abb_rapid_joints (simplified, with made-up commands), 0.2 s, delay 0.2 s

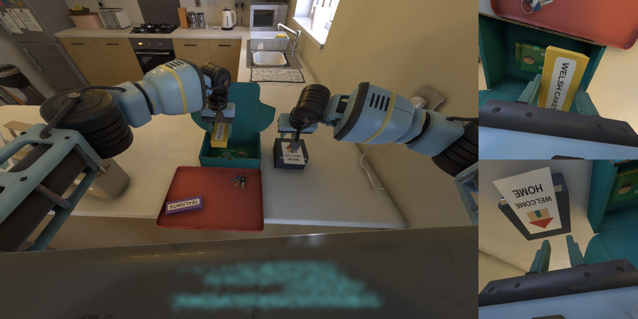R joints 92 43 -86 104 -122 79 -110, 546 -213 136, 49 -5 -87, 10 99 0, 30. L joints 101 3 -97 49 -85 86 -140, 579 41 125, 1 1 -100, 11 99 1, 56. Torso joints 513. Base. Head -3 49. Camera 96 -4 525, 66 -4 -75, -6 -100 0
T_ROB_R: MoveAbsJ [92.2,43.1,-86.3,104.3,-121.9,79.3,-110.5], v10, fine, tool0;
T_ROB_R: g_MoveTo 30.2;
T_ROB_L: MoveAbsJ [100.5,2.7,-97.4,49.1,-84.8,85.7,-140.1], v10, fine, tool0;
T_ROB_L: g_MoveTo 56.4;
Set_torso [513.1];
Set_base [0.0,0.0,0.0];
Set_head [-3.2,48.9];

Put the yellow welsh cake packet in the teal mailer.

T_ROB_L: MoveAbsJ [96.7,1.2,-98.7,46.6,-86.5,82.2,-140.8], v200, fine, tool0;
T_ROB_L: g_MoveTo 54.5;
Set_base [0.2,-0.1,0.0];
